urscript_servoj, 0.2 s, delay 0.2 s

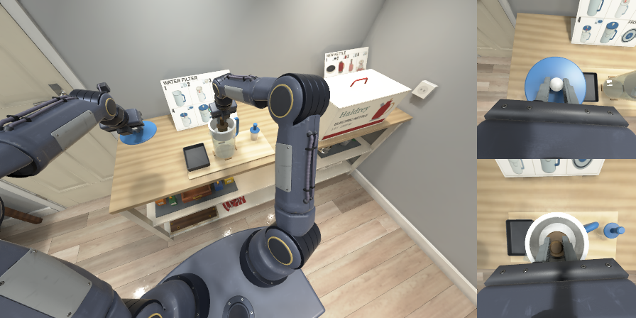R joints -11 34 -10 77 -19 50 11, 624 -230 229, 37 -1 -93, -2 -100 0, 23. L joints -24 30 -9 79 -25 42 17, 633 114 307, 58 -9 -81, -15 -99 0, 25. Torso joints 489. Camera 41 -33 715, 55 -27 -79, -44 -90 0
servoj([-0.1931, 0.5875, -0.1829, 1.3379, -0.3390, 0.8691, 0.1842]) # right
rq_move(201) # right
servoj([-0.4212, 0.5228, -0.1645, 1.3843, -0.4368, 0.7292, 0.2933]) # left
rq_move(198) # left
set_torso([0.489])

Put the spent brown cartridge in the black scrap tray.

servoj([-0.2835, 0.5610, -0.1678, 1.1354, -0.3379, 1.1260, 0.2031]) # right
rq_move(255) # right
rq_move(255) # left
